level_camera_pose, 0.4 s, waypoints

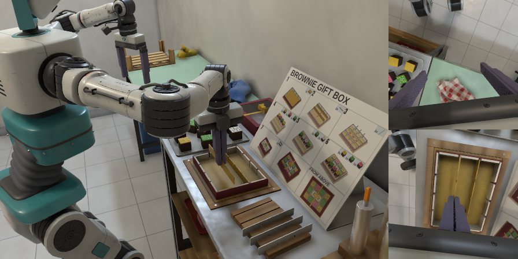R 36 557 855, 0 100 0, 95 0 31, 1. L -260 424 1274, 0 100 0, -72 0 69, 128. Base. Camera 620, -4 47 88, 100 8 0
R509639464500600500595500531001 L435606568500600500428500569128 B500500500

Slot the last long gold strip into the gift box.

R509639464500600501595500531000
